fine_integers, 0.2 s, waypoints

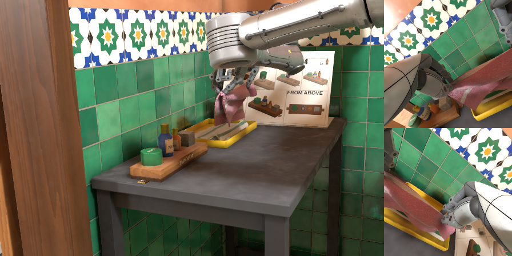R 648 -338 998, 19 0 -98, 98 2 19, 1, tips 17 39 135, 27 56 136, 7 56 136, -11 47 60. L 641 -156 999, 36 1 -93, -93 -3 -36, 1, tips 19 -50 132, 24 -68 136, 6 -66 135, -11 -46 60. Base. Camera 106 1058 1186, 46 -86 -22, -88 -47 -4
64828,-33802,99842,20953,21431,2072,91,1651,3889,13537,2660,5564,13622,711,5636,13634,-1087,4710,6012,64143,-15568,99858,-20557,19834,-3720,88,1870,-5017,13166,2445,-6802,13568,555,-6647,13484,-1106,-4644,6026,0,0,0

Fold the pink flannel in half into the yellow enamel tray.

56943,-31016,97862,21027,21550,1916,0,2286,8408,11073,1897,3247,12515,486,3469,12219,-1086,4718,6013,56231,-13006,97914,-20637,19867,-3475,0,2272,-8115,11333,2196,-4616,12740,546,-4794,12509,-1103,-4589,6048,9,-60,5
